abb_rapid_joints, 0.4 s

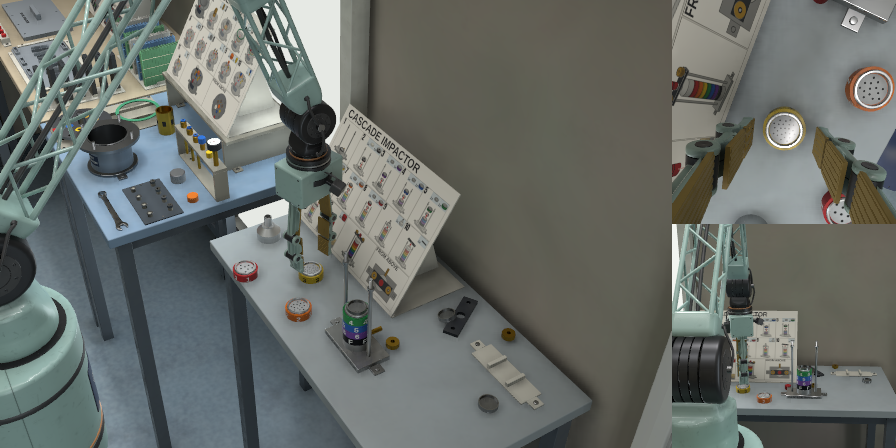R joints -1 36 124 0 20 -104, 651 7 918, 0 0 -100, -97 -26 0, 70. Torso joints 152. Camera 6 -1200 2047, 40 68 -61, 86 -51 0
MoveAbsJ [-0.7,35.7,123.9,-0.3,20.4,-104.1], vmax, fine, tool0;
g_MoveTo 70.1;
Set_torso [151.8];

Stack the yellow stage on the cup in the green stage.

MoveAbsJ [-0.7,38.0,124.4,0.2,17.6,-104.5], vmax, fine, tool0;
